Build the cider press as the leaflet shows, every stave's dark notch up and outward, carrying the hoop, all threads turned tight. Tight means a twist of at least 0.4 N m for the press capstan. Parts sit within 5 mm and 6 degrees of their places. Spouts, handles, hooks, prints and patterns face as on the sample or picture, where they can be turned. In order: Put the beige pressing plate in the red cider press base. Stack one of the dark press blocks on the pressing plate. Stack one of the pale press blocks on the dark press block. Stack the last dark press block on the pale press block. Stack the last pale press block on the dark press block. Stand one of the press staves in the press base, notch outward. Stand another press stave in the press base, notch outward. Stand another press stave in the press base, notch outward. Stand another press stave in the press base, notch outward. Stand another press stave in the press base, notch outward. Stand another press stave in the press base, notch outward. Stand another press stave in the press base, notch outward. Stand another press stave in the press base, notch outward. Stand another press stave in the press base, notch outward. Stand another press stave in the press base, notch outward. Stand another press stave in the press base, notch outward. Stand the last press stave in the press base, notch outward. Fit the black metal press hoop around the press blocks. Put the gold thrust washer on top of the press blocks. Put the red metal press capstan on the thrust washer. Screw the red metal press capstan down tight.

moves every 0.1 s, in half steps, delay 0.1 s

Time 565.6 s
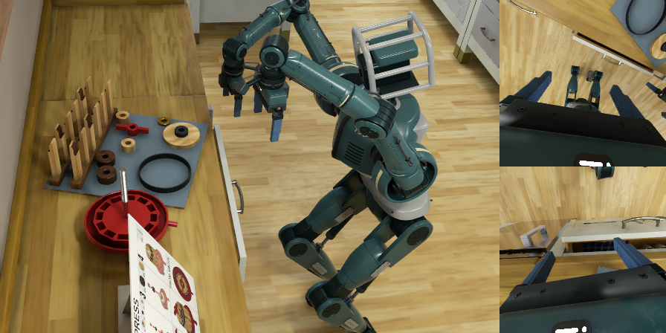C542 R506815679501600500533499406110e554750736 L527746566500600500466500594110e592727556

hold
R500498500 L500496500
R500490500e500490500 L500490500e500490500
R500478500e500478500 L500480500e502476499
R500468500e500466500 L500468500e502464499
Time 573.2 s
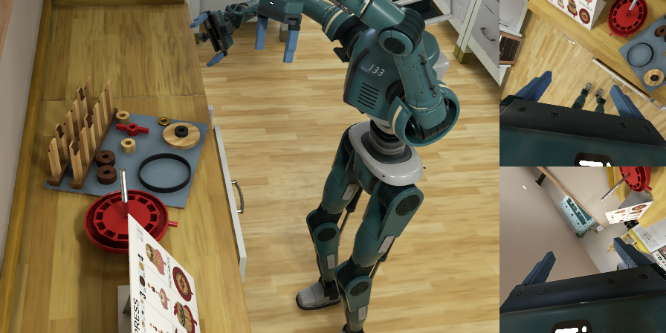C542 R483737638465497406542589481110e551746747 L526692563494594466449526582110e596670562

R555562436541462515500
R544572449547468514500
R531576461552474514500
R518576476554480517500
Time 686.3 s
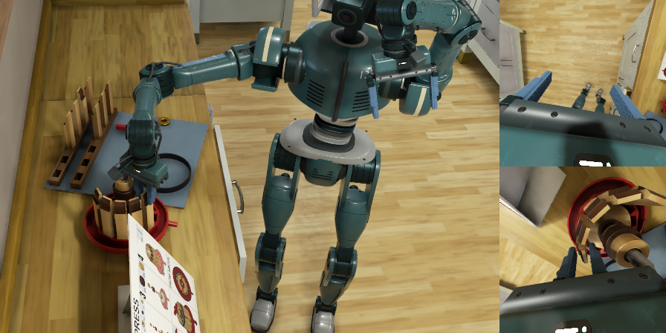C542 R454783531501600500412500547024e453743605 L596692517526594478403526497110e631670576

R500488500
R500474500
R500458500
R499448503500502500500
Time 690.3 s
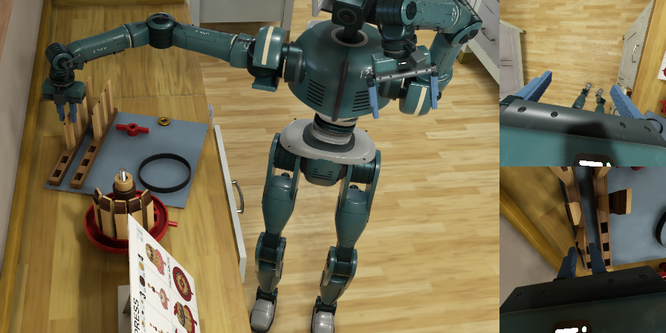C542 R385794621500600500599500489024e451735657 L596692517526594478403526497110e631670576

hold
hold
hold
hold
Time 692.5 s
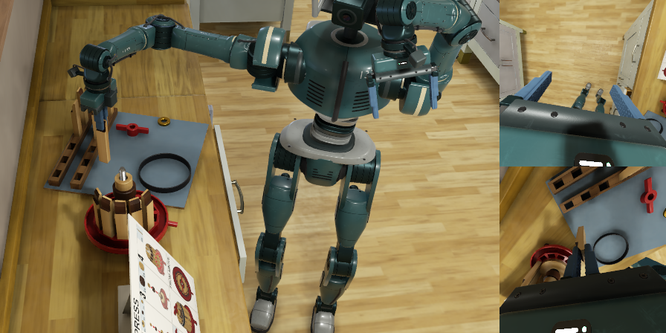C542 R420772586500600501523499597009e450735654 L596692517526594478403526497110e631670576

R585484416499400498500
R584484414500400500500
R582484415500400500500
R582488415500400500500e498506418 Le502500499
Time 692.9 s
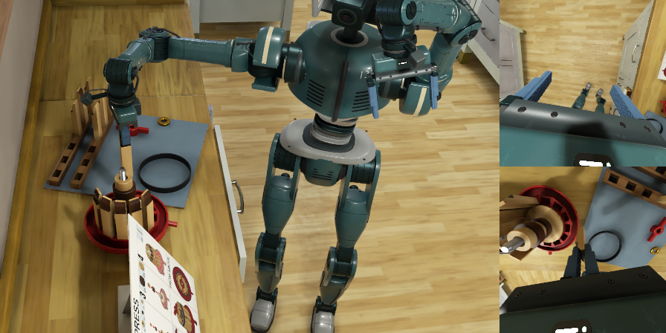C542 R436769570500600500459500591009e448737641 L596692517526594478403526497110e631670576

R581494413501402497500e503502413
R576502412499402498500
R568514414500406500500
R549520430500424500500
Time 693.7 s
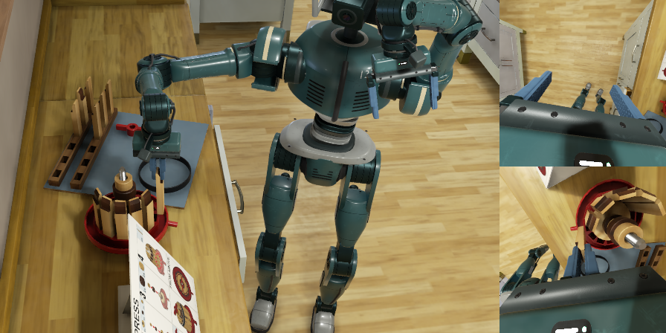C542 R461771540501600501400501497009e451740610 L596692517526594478403526497110e631670576

hold
hold
R493504500
R487510501
R480514502
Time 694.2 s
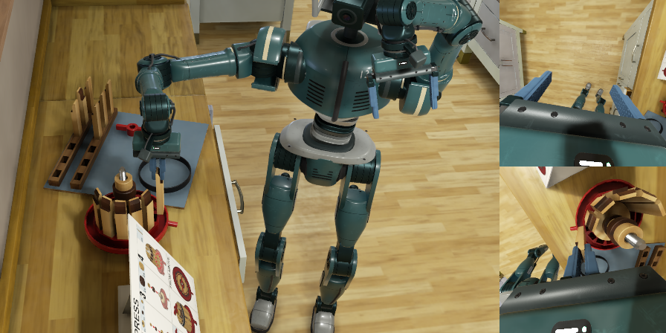C542 R461771540500600501400500497009e451741610 L596692517526594478403526497110e631670576

R478514501
R481512499498500501500
R490510499
R496512500
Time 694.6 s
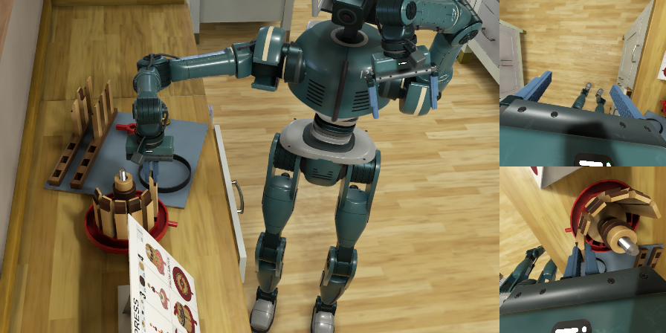C542 R457774540500600500400500497009e451741612 L596692517526594478403526497110e631670576

R498518501
R500522500
R500520500
R500512500
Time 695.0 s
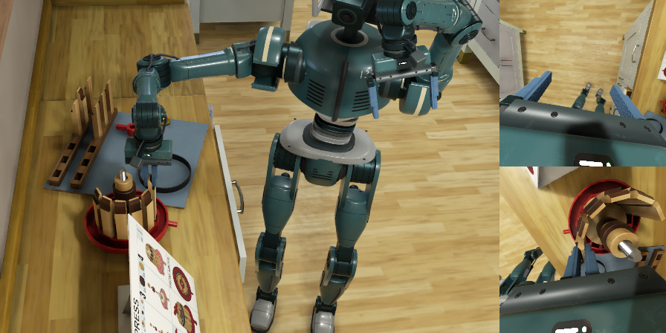C542 R456778540500600500400500497009e450742613 L596692517526594478403526497110e631670576

hold
hold
R500514500
R500524500
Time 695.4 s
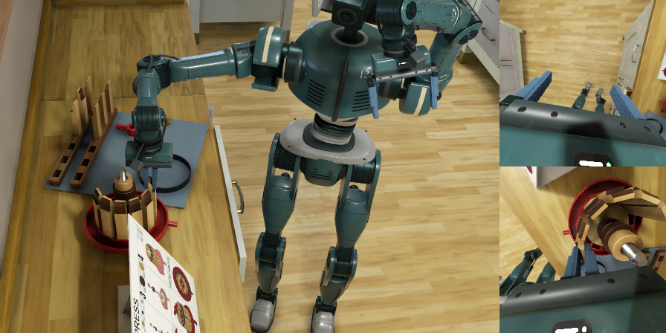C542 R456780540500600500400500497009e450743613 L596692517526594478403526497110e631670576

R498520501
hold
hold
R500502500
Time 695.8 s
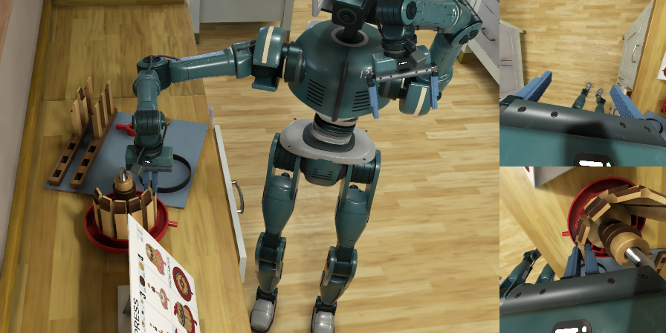C542 R456783540500600500400500497009e450743614 L596692517526594478403526497110e631670576

R500502500500500500515
hold
hold
hold
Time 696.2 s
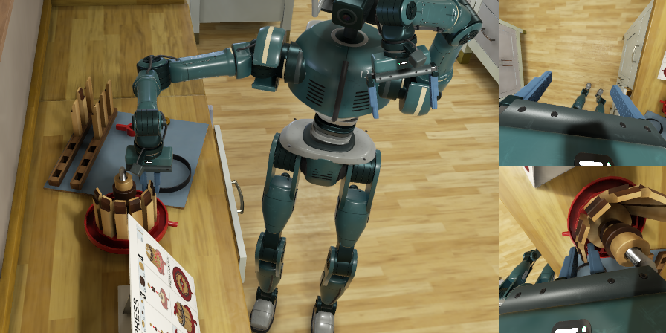C542 R456783540501600500400501497024e450744614 L596692517526594478403526497110e631670576

hold
hold
hold
hold
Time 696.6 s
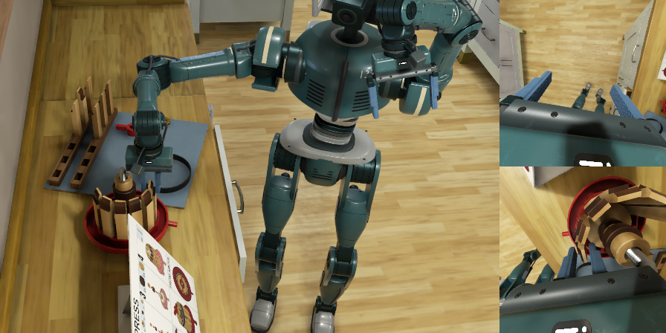C542 R456783540500600500400500497024e450744614 L596692517526594478403526497110e631670576

hold
hold
hold
R500488500
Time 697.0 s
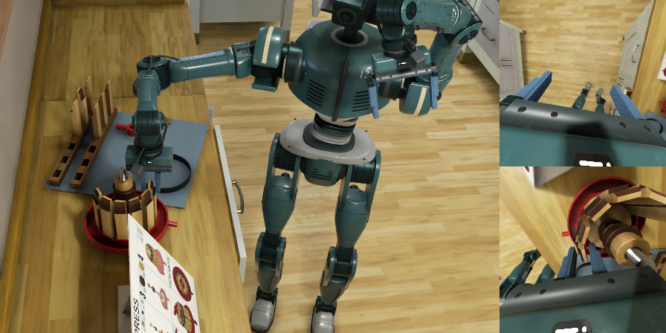C542 R456783540500600500400500497024e450744614 L596692517526594478403526497110e631670576

R500474500
R500458500
R499448503
R491446517
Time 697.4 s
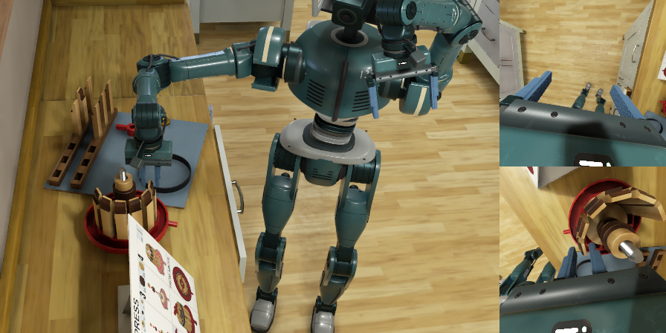C542 R456776540500600500400500497024e450742613 L596692517526594478403526497110e631670576

R480456537
R460478570501504502500
R445498597
R439512610500506500500
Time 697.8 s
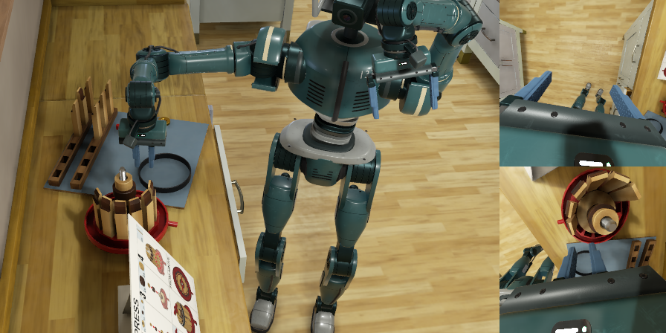C542 R450769551500600500400500498024e449740619 L596692517526594478403526497110e631670576

R437516611500506500500
R437518611500506500500
R437518611502504499500
R435518612502504499500e521486599
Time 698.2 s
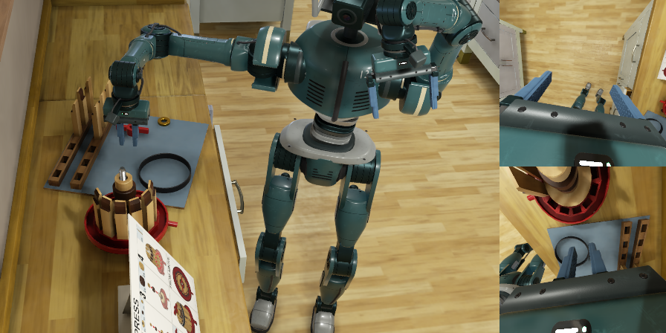C542 R436773575500600500400500503024e448737644 L596692517526594478403526497110e631670576

R435518612500506500500e527486591
R437520611500506500500e531484581
R437520611501506502500e532482571
R435518612501506502500e532490563
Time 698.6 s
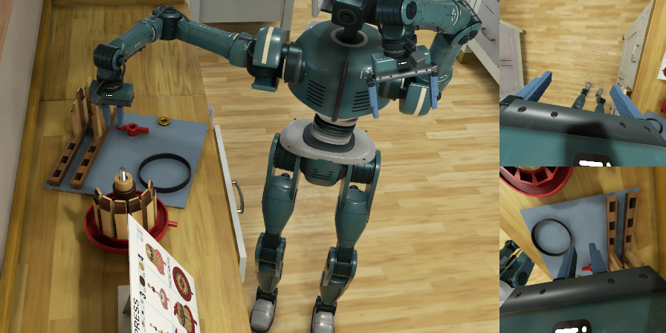C542 R423777599500600500400500506024e454733664 L596692517526594478403526497110e631671576

R437518611500506500500e531492554
R437520611e528494544
R441520606500504500500e522498534
R453522585501506502500e516498523
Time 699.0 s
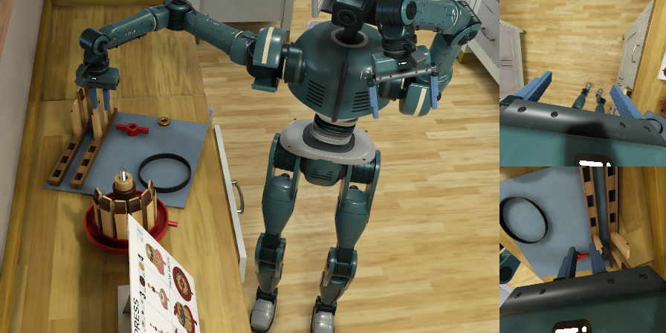C542 R411781620500600500400500510024e460731676 L596692517526594478403526497110e631671576

R467520563e507502512
R484510532
hold
hold
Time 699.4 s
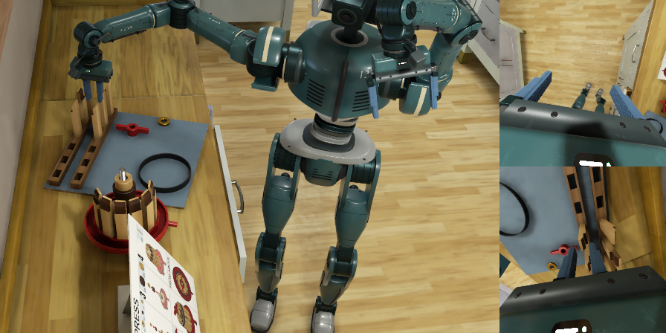C542 R403785634500600500401500512024e463731680 L596692517526594478403526497110e631670576

hold
hold
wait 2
R499508498
R500518496500502500500
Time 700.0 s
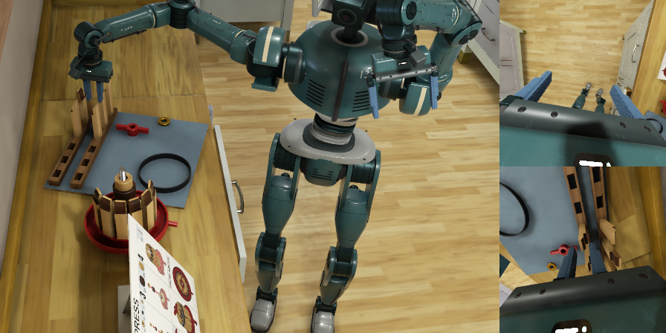C542 R403785634500600500401500512024e463731680 L596692517526594478403526497110e631670576

R501528497
R500534500
R500532500
R500528500
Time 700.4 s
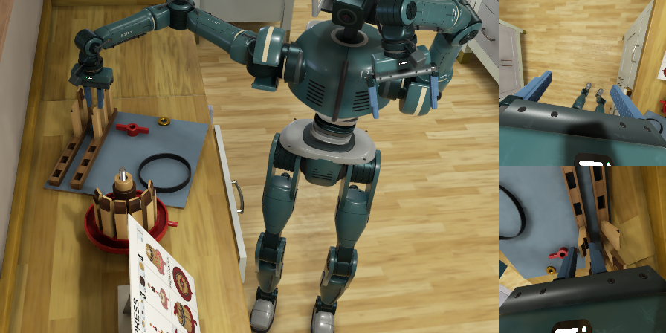C542 R403791634500600500401500513024e463732680 L596692517526594478403526497110e631670576

R500520500
R500512500
hold
hold
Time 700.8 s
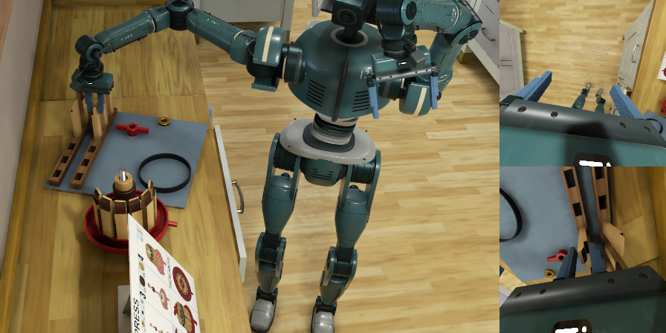C542 R403795634500600500401500513024e462732680 L596692517526594478403526497110e631670576

R500500500500500500476
hold
hold
hold
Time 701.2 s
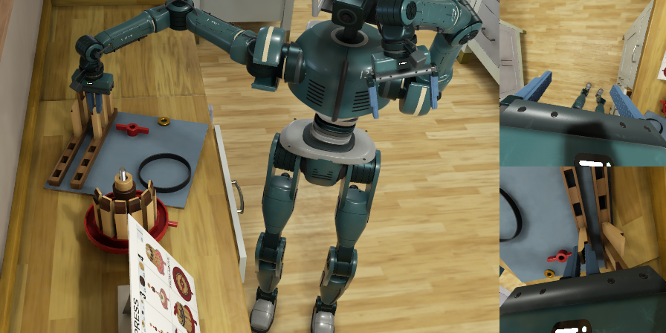C542 R403795634500600500401500513010e462732680 L596692517526594478403526497110e631670576

hold
hold
R500488500
R500476500
R500460500
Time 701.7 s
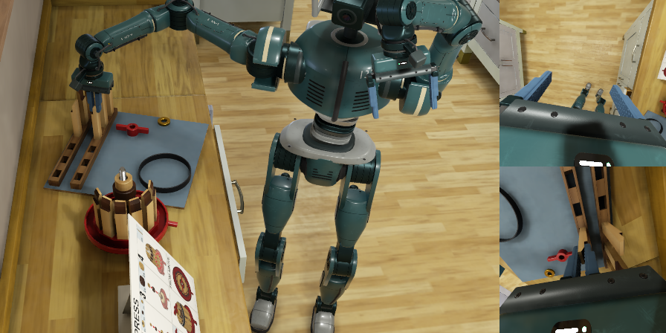C542 R403793633500600500401500513009e462732680 L596692517526594478403526497110e631670576

R501446497e500500500
R503438482
R507440457500498500500
R512456421502496499500
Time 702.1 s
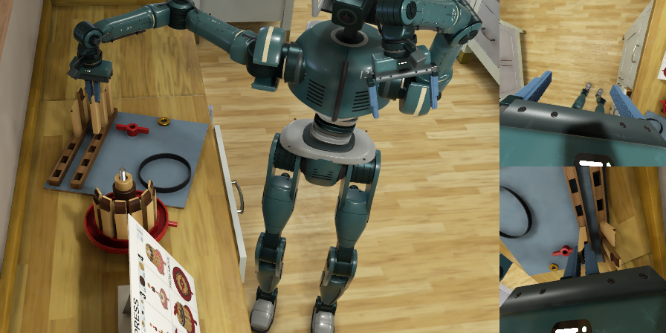C542 R403781631500600500401500513009e462731679 L596692517526594478403526497110e631670576

R516474389499494498500
R519486373499494498500
R521490370500494500500
R520490371500494500500
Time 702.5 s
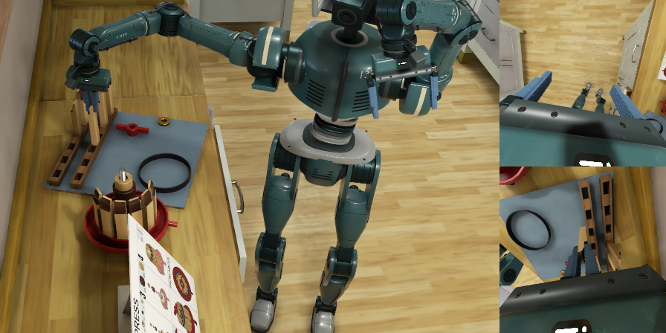C542 R407776607501600500400501509009e455731667 L596692517526594478403526497110e631670576

R520490371500494500500
R520490371500492500500
R520490371498492501500
R521490372498494501500e492520382
